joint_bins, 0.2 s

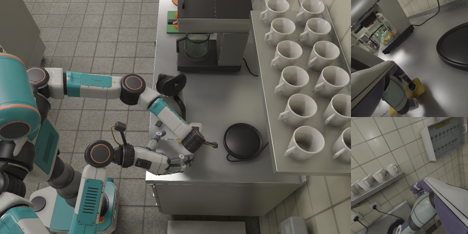R joints 101 48 -72 127 -136 83 -38, 546 -74 463, 60 65 -45, 74 -67 1, 93, tips 15 -10 122, 21 103 119, 4 105 123, -13 105 119, -28 101 98. L joints 75 13 -87 56 47 -102 129, 634 158 37, 3 0 -100, -7 -100 -1, 18, tips 15 -17 122, 15 -68 123, 6 -33 77, -8 -29 70, -17 -31 62. Torso joints 445. Camera 563 -416 1215, -3 50 -86, 100 2 -2

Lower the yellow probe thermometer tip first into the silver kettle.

128 128 128 128 128 128 128 255 128 128 128 128 128 128 128 128 128 128 128 128 128 128 128 132 145 133 168 125 115 146 9 128 128 128 128 128 128 128 128 127 128 128 127 128 128 128 128
